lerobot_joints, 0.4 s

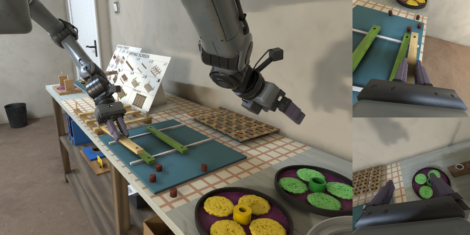R joints 89 69 -124 106 -3 -37 -74, 600 -397 209, 82 -6 -57, -8 -100 0, 94. L joints 49 44 -105 112 -9 -11 -136, 304 -11 65, 10 -77 -63, -99 -14 0, 23. Torso joints 512. Base. Camera 50 -813 418, 48 81 -33, 86 -50 0
{"right_j1.pos": 89.3, "right_j2.pos": 69.0, "right_j3.pos": -124.2, "right_j4.pos": 106.2, "right_j5.pos": -3.3, "right_j6.pos": -36.8, "right_j7.pos": -73.7, "right_grip.pos": 100, "left_j1.pos": 49.0, "left_j2.pos": 44.2, "left_j3.pos": -105.4, "left_j4.pos": 112.2, "left_j5.pos": -9.2, "left_j6.pos": -11.4, "left_j7.pos": -136.3, "left_grip.pos": 24, "t1.pos": 512.2, "forward.pos": 0.0, "left.pos": 0.0, "turn_left.pos": 0.0}

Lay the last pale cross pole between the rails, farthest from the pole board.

{"right_j1.pos": 89.3, "right_j2.pos": 69.0, "right_j3.pos": -124.2, "right_j4.pos": 106.2, "right_j5.pos": -3.4, "right_j6.pos": -36.8, "right_j7.pos": -73.7, "right_grip.pos": 100, "left_j1.pos": 45.1, "left_j2.pos": 60.8, "left_j3.pos": -104.0, "left_j4.pos": 121.3, "left_j5.pos": -0.3, "left_j6.pos": -13.9, "left_j7.pos": -135.8, "left_grip.pos": 0, "t1.pos": 512.2, "forward.pos": 0.0, "left.pos": 0.0, "turn_left.pos": 0.0}
